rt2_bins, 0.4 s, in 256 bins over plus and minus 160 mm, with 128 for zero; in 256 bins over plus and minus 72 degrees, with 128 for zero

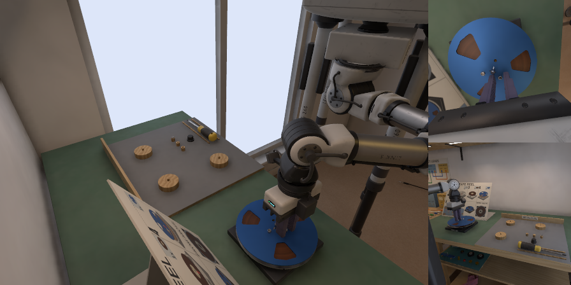R 697 21 61, 0 0 -100, -94 34 0, 18. Camera 1074 124 520, -66 -52 -55, -61 79 -1

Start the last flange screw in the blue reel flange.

0 121 104 148 128 128 129 212
